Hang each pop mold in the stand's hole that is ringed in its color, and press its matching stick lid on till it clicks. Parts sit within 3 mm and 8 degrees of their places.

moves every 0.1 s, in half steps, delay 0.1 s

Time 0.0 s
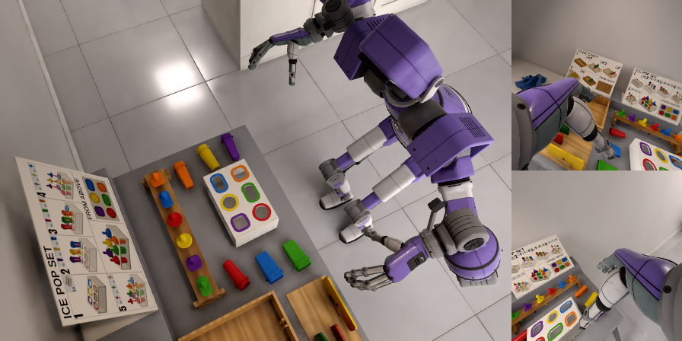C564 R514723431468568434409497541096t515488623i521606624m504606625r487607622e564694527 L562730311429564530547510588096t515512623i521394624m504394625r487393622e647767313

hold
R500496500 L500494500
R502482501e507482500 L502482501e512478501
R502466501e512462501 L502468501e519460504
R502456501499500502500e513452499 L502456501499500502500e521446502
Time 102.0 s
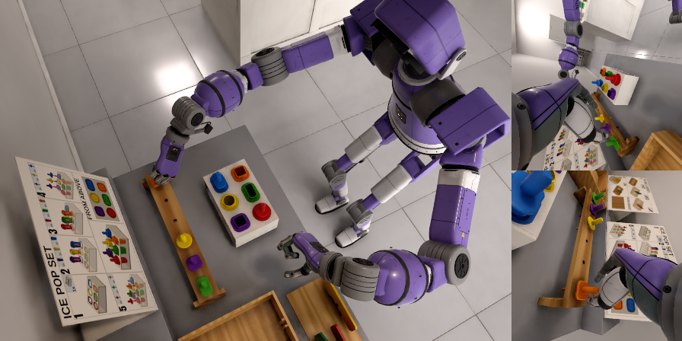C564 R434780382444583501499501400017t515524625i515569625m507543575r490540566e515743453 L523749312440579486523500403032t515486624i515420626m507457574r490460566e615744311

R493518500
R494510501
hold
R500502500
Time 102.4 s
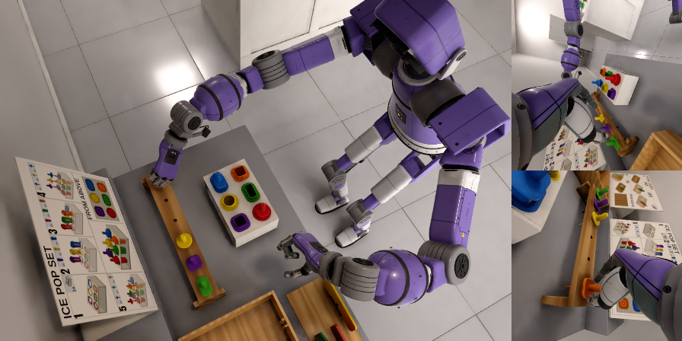C564 R432784382444583501499501400017t515524624i515569625m507543575r490540566e515743451 L523749312440579486523500403032t515486624i515420626m507457574r490460566e615743311

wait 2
Rt500504500i500498500
Rt500506500i500496500
hold
Rt500505500i500496500
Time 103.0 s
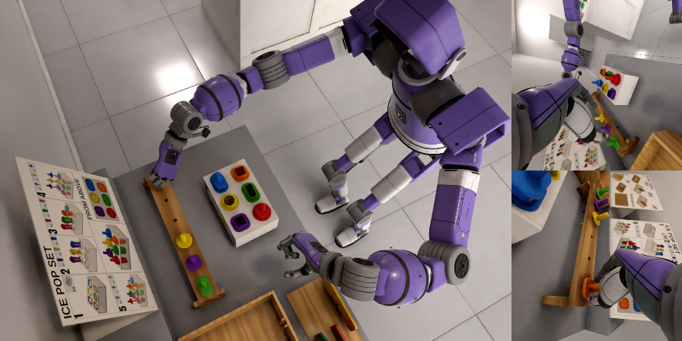C564 R433784382444583501499501400011t515529625i515566625m507543575r490540566e515743451 L523749312440579486523500403032t515486624i515420626m507457574r490460566e615744311

Rt500504500i500496500
Rt500505500i500496500
Rt500505500i500496500
Rt500505500i501496500
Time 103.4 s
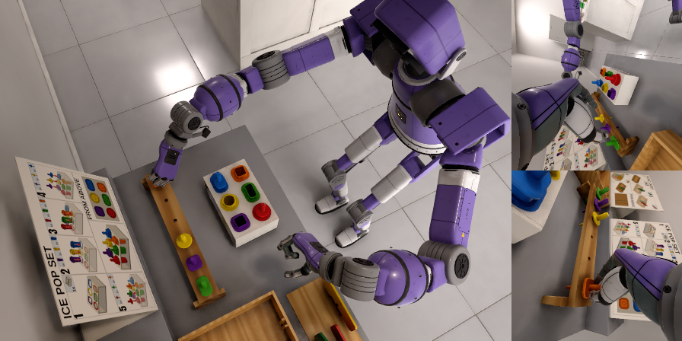C564 R433784382444583501499501400004t515534625i515562625m507543575r490540566e515743451 L523749312440579486523500403032t515486624i515420626m507457574r490460566e615744311

Rt500503499i500497499
Rt501507497i501492497m500500498r500500498
Rt501512495i502488495m500500497r500500497
Rm500500497r500500497
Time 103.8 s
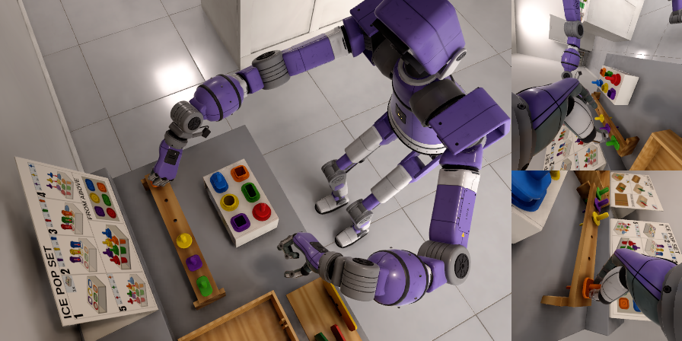C564 R432784382444583501499501400002t515535624i516560625m507544573r490540564e515743451 L523749312440579486523500403032t515486624i515420626m507457574r490460566e615744311

R500498500t501513496i502489497m500500497r500500497
R500490500t501512496m500500497r500500497
R500480500m500500497r500500497
R500460500m500500497r500501497
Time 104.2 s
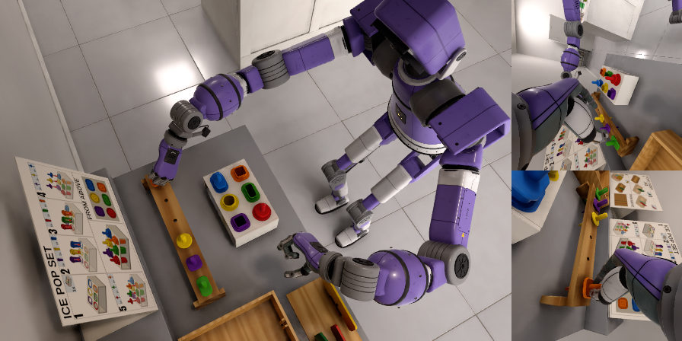C564 R433782382444583501499501400001t515536624i516561625m507544569r490540560e515742451 L523749312440579486523500403032t515486624i515420626m507457574r490460566e615744311

R501440498
R509428501m500500497r500501498
R522424503
R547428506m500500497r500501498
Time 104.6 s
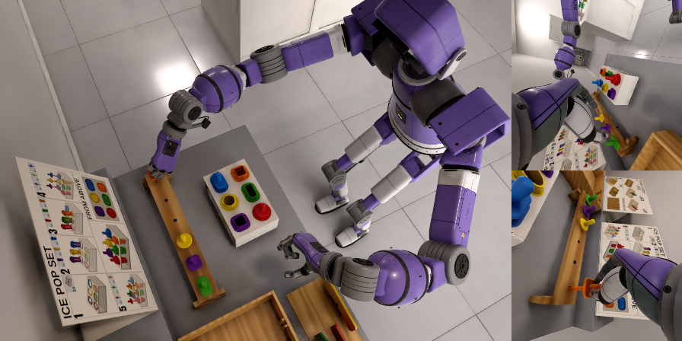C564 R435767382443582501499501400001t515536624i516561625m507544566r490541557e513739455 L523749312440579486523500403032t515486624i515420626m507457574r490460566e615744311

R570442507500502500500e493508559
R594460509
R608472509499502497500i501488496m500501499r499501500
R614482511
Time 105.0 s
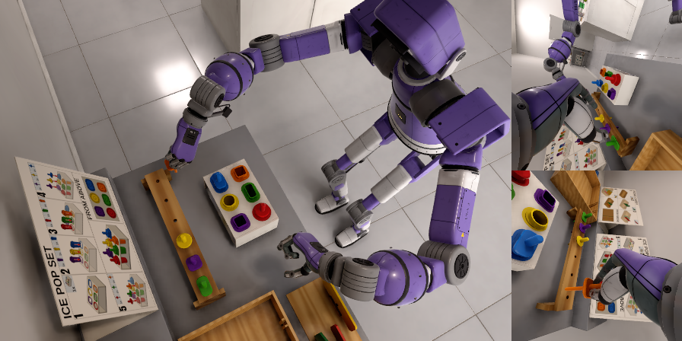C564 R454757384443582502498500400001t515536624i516561625m507544564r490542556e512742468 L523749312440579486523500403032t515486624i515420626m507457574r490460566e615744311

R613490513501502498500
R616498512501502498500
R612506510
R602514510499502497500
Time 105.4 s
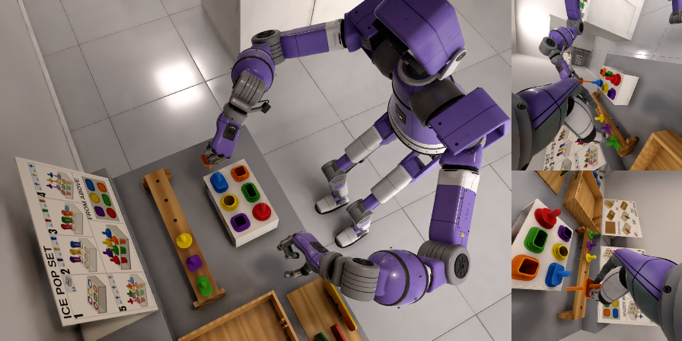C564 R479756386443582502496500400002t515536624i515561625m507545563r489543556e514747475 L523749312440579486523500403032t515486624i515420626m507457574r490460566e615744311

R588518510
R566520507501502498500
R542516502
R520508499
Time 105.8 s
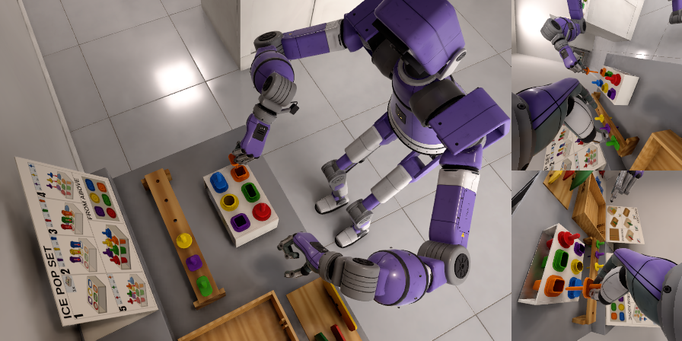C564 R494759388443582503495500400002t515536624i515561625m507545563r489543556e516751477 L523749312440579486523500403032t515486624i515420626m507457574r490460566e615744311

R506504499
hold
R500500500
R500500500
R501508503498496499500
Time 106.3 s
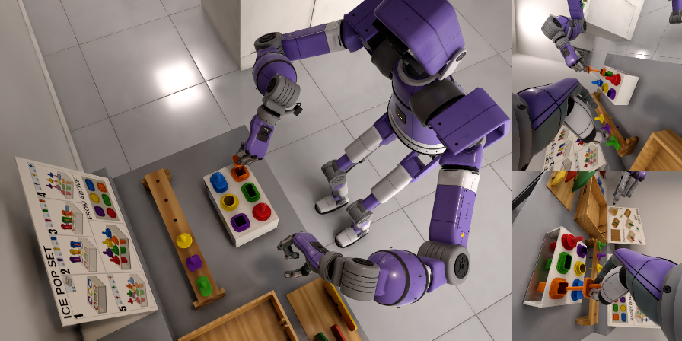C564 R495760388444583503495500400002t515536624i515561625m507545563r489543556e517752476 L523749312440579486523500403032t515486624i515420626m507457574r490460566e615744311

R501522503496492499500
R501540503493492500500
R499554504493492500500
R501558503
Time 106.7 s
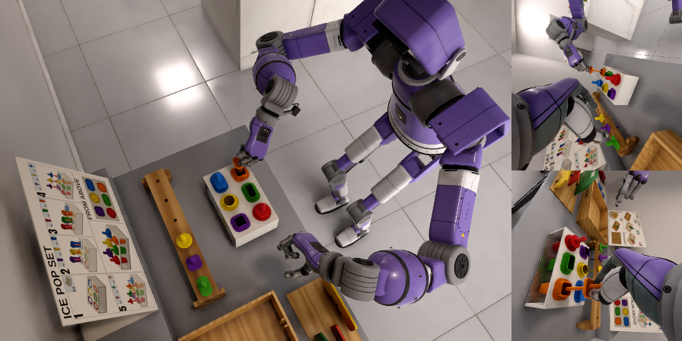C564 R495766388444583497500496400002t515536624i515561625m507545563r489543556e520756482 L523749312440579486523500403032t515486624i515420626m507457574r490460566e615744311

R502558501
R500546500
R500534500
R500520500
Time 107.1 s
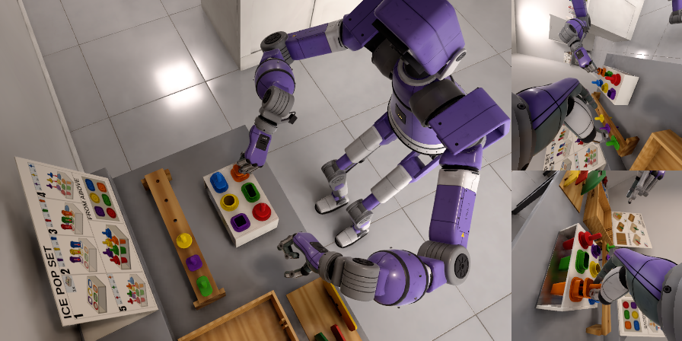C564 R495777388444583496501496400002t515536624i515561625m507545563r489543556e523761485 L523749312440579486523500403032t515486624i515420626m507457574r490460566e615744311

R500510500t502511497
R500504500
hold
hold
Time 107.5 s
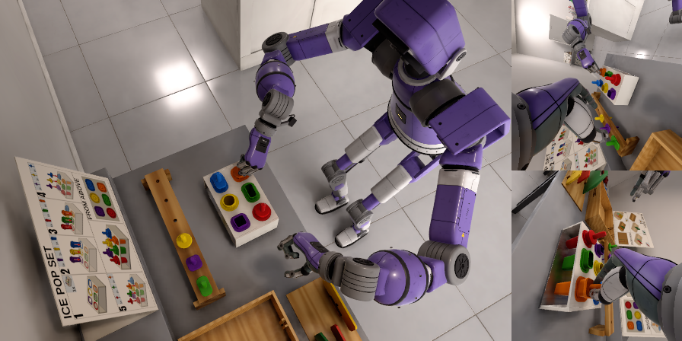C564 R495779388444583495501495400002t515536624i515561625m507545563r489543556e523761485 L523749312440579486523500403032t515486624i515420626m507457574r490460566e615744311

R500508500
R500514500
R500516500e501498506
R499518502
hold
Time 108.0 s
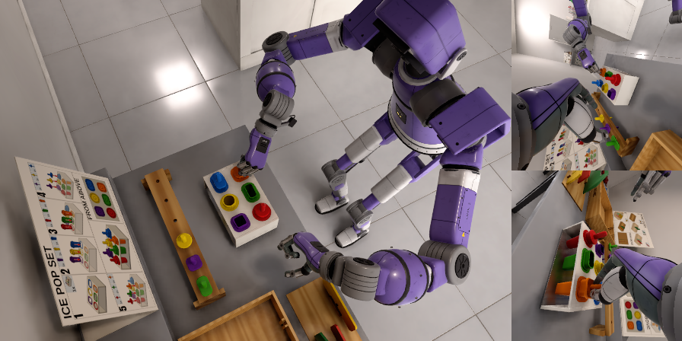C564 R495779388443582495501495400001t513536624i515561625m507545563r489543556e524760486 L523749312440579486523500403032t515486624i515420626m507457574r490460566e616743311

hold
R500506500
R500494500t505510497
R500488500
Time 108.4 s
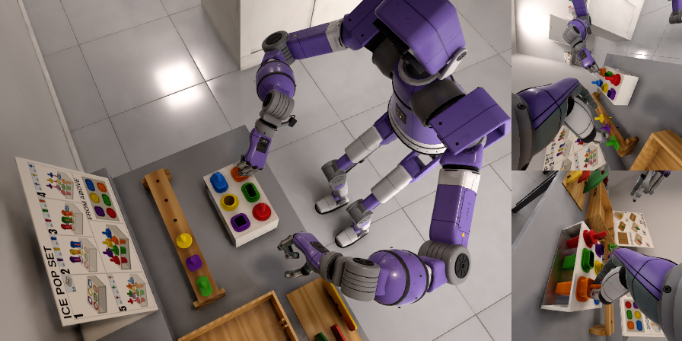C564 R495779388444583496501496400002t515536624i515561625m507545563r489543556e523760486 L523749312440579486523500403032t515486624i515420626m507457574r490460566e615744311

R500486500
R500490500
hold
hold
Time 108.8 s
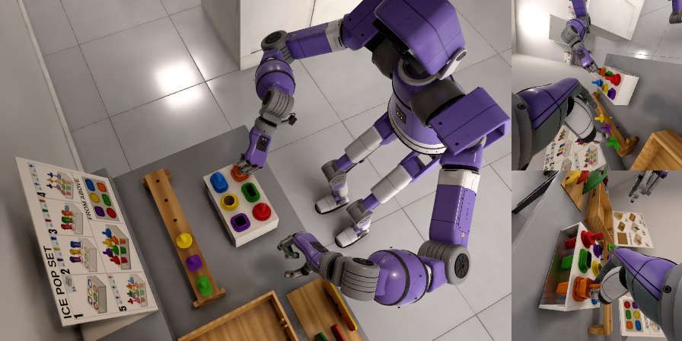C564 R495777389444583496501496400002t516536624i516560625m507545563r489543556e523759485 L523749312440579486523500403032t515486624i515420626m507457574r490460566e615743311

hold
R500508500
R500514500
R500512500
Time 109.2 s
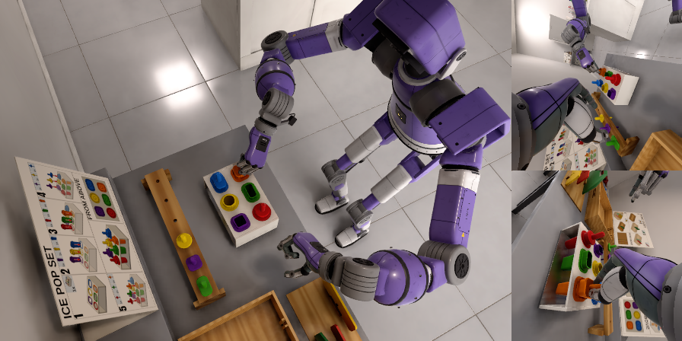C564 R495779389444583496501496400002t516536624i516560625m507545563r489543556e523760485 L523749312440579486523500403032t515486624i515420626m507457574r490460566e615743311

hold
hold
Rt501508498i501491497 Lt500497500i500503500
Rt500503499i500497499 Lt500495500i500509500
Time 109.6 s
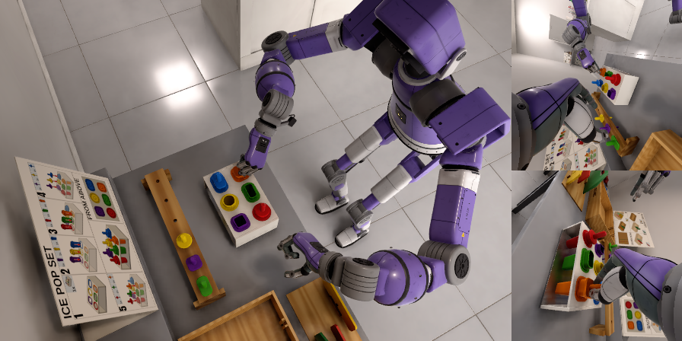C564 R495779388444583496501496400002t515536624i515560625m507545563r489543556e523760485 L523749312440579486523500403031t515485624i515421626m507457574r490460566e615743311

Rt500499500i500501500 Li500505500
Rt501499500i500501500 Lt500496500i500506499
Rt501498500i500501500 Lt500496500
Rt501497500i500502500 Li500503500
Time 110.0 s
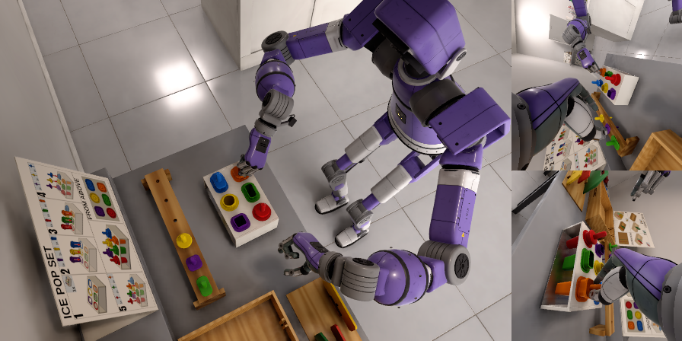C564 R495779388444583496501496400004t515534624i515563625m507545563r489543556e523760486 L523749312440579486523500403022t515480624i515429625m507457574r490460566e615744311

Rt501492500i500505500m500500502r500499501 Lt500496500
Rt501491500m500500504r500499505 Li501504500
Rt501491500m500500505r501497506 Lt500499500i500501500
Rt500497500m500499504r501498506 Lt501496499i501505499
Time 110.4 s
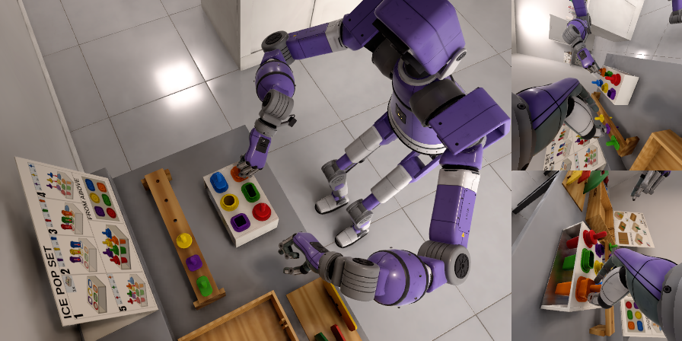C564 R495779388444583496501496400016t516525624i515567626m507545567r490541561e523760486 L523749312440579486523500403017t515476624i515432625m507457574r490460566e615744311

R500498500t500501500m499500503r500499505 L497502501500498500500t500499500i500499500
R500490500 L483506507500494500500
R499476502m500500502r500500502 L461512517500488500500
R495460504500496500500m500500502 L433520527499480502500t500501500
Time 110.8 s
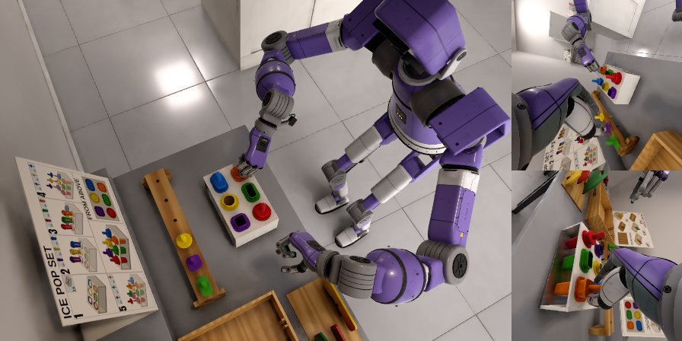C564 R495777389444583496501495400015t516526624i515568626m506544570r490540565e522759485 L518751314441579483527500404016t515475624i515431625m507457574r490460566e613744312

R489446509500494500500t499500500m500500502 L412526536499476502500
R475434526502488501500m500500502 L396530545499474502500
R460430543502482504500m500500502 L389532547498474503500
R446432560502476504500m500500502 L388534549498476503500
